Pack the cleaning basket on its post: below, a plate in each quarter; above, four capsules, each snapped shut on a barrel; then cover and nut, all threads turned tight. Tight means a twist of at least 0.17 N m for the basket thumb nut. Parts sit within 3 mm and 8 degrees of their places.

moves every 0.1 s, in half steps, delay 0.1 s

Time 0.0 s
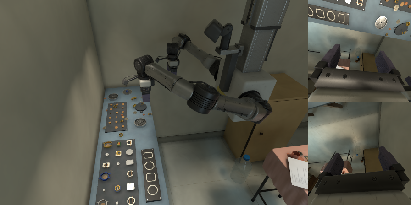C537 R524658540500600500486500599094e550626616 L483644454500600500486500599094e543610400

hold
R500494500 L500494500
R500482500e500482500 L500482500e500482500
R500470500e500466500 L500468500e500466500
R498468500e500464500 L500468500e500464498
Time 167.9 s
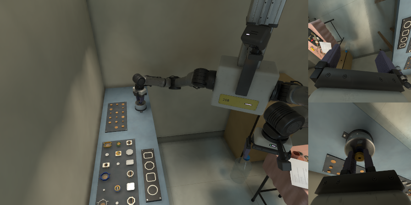C537 R467713538500600500573500432023e535697572 L586637348500600500407500536094e663603375

hold
hold
hold
hold
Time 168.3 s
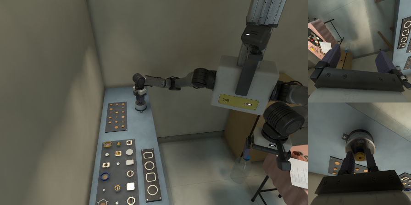C537 R467713538500600500569500427031e535697571 L586637348500600500407500536094e663603375

hold
R500500500500456500500e501474518
R500500500500410500500
R498500502500394500500
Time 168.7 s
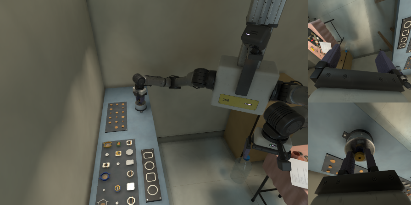C537 R467713538500600500589500454031e535693575 L586637348500600500407500536094e663603375

R498500500500394500500
R500500498500394500500
R502500500500392500500
R500500502500392500500e499474514
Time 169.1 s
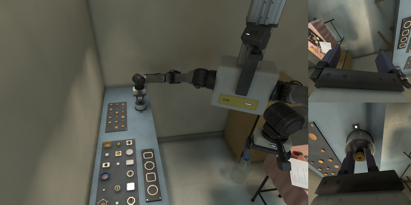C537 R467713538500600500597500522031e535686579 L586637348500600500407500536094e663603375

R500500500500394500500e498488506
R500500498500394498500e498490504
R500498498500394498500e498498500
R500500500498392500500e500498500
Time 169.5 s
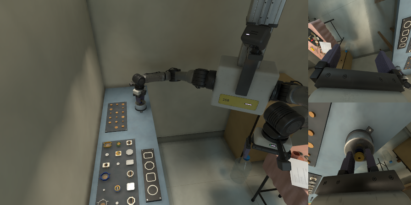C537 R467713538500600501551499586031e535682581 L586637348500600500407500536094e663603375

R500500500498394500500e502504500
R500500502500394500500e500500500
R500500500500394500500e500504498
R500500500500392500500e500498500
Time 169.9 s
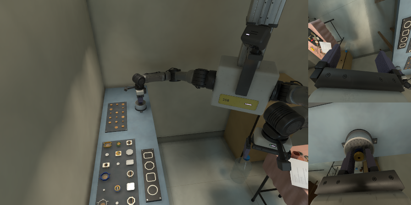C537 R467713538500600500463500593031e535682581 L586637348500600500407500536094e663603375

R500500500500392500500e498502498
R500500500500394500500e498500500
R500500500500394500500e500504498
R500500500500392500500e500498500
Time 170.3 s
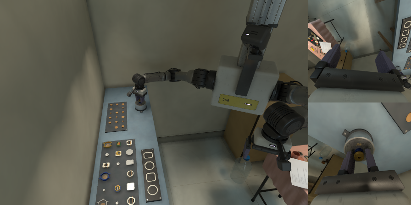C537 R467713538500600500412500547031e535682581 L586637348500600500407500536094e663603375

R500500500500392500500e500502498
R500500500500394500500
R500500500500394500500e500500500
R500500500500394500500e500500500
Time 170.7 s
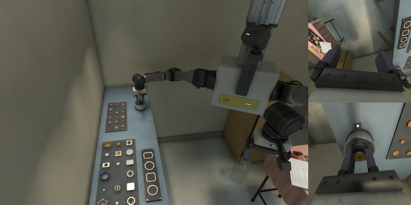C537 R467713538500600500405500468031e535681581 L586637348500600500407500536094e663603375

R500500498500394500500e500506498
R500500500500394500500e500498502
R500500500500394500500e500504498
R500498502500392500500e498496500
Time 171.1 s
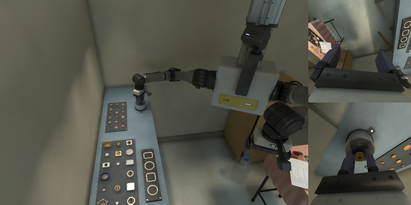C537 R467713538500600500458500409031e535682581 L586637348500600500407500536094e663603375

R500500500500398500482
R500500500500420500500
R500500500500448500500e502498502
R500500500500474498500
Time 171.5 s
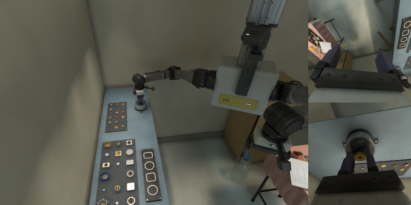C537 R467713538500600501523501403031e535678582 L586637348500600500407500536094e663603375

hold
R500500502500500500500
hold
hold
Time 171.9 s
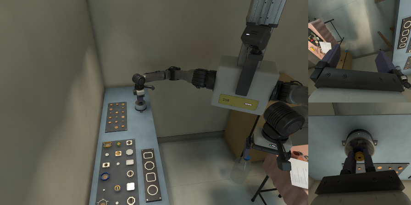C537 R467713538500600500530500405023e535679582 L586637348500600500407500536094e663603375

hold
R500500502500546500500
R500500502500594500500e505538484
R500500502500610500500
R500500502500610500500
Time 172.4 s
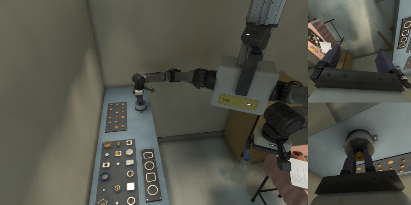C537 R467713538500600500486500401023e535683580 L586637348500600500407500536094e663603375

R500500502500612500500
R500500502500610500500e501524486
R500500502502610500500e501512492
R500500502502610500500e500502498
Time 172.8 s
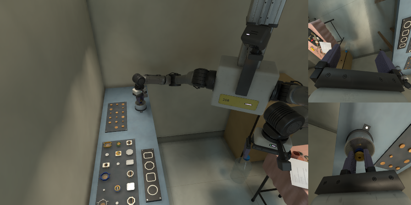C537 R467713538500600500417500444023e535691576 L586637348500600500407500536094e663603375

R500500502500612500500e500496504
R500500502500610500500e500500500
R500500502502610500500e500498502
R500500502502610500500e500498500
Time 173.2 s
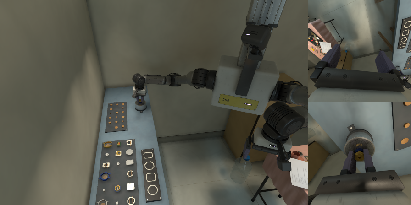C537 R467713538500600500403500524023e535691576 L586637348500600500407500536094e663603375

R500500502500610500500e500500500
R500500502500612500500e498506496
R500500502500610500500e498504498
R498500502500610500500e500492504
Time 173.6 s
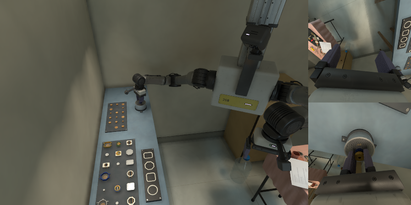C537 R467713538500600500452500588023e535692575 L586637348500600500407500536094e663603375

R498500502500612500500e500500498
R498500502500612500500e500502498
R498500502500610500500e500494504
R498500502500608500500e498498502
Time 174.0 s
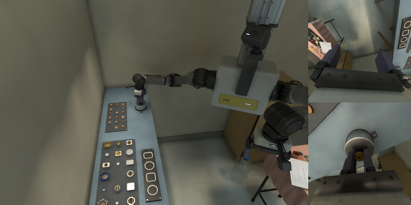C537 R467713538500600500543500590023e535691576 L586637348500600500407500536094e663603375

R498500502500610500500e498504498
R500500502502612500500e500502500
R500500504502610500500e500494502
R500500504500610500500e500502498
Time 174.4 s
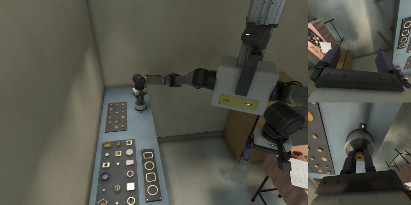C537 R467713538500600500592500539023e535692575 L586637348500600500407500536094e663603375

R500500504500610500500e500502498
R500500502500606500500
R500498502500588500500
R500498502500564500510e497522484
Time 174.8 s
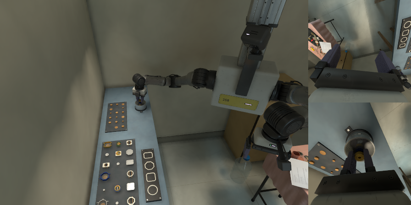C537 R467713538500600500592500461023e535693574 L586637348500600500407500536094e663603375

R500498504500536500508
R500498504500514500500
hold
hold
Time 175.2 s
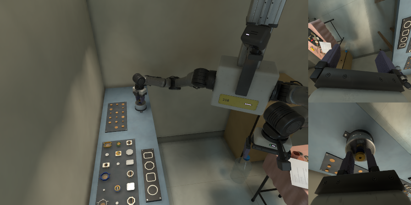C537 R467713539500600500580500440031e535697572 L586637348500600500407500536094e663603375

hold
hold
hold
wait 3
R500502498
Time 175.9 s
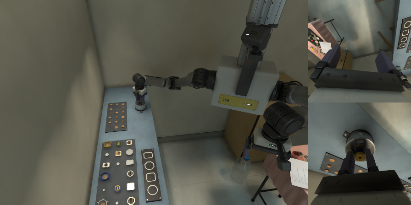C537 R467713538500600500580500441031e535697572 L586637348500600500407500536094e663603375

hold
hold
hold
R500500500500458500500
R500500500500414500500
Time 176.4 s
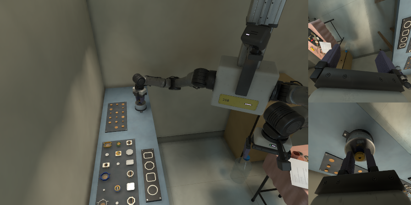C537 R467713538500600500580500441031e535697572 L586637348500600500407500536094e663603375

R500500502500396500500
R500500500500396500500
R500500500500396500500e498452526
R500500500500396500500
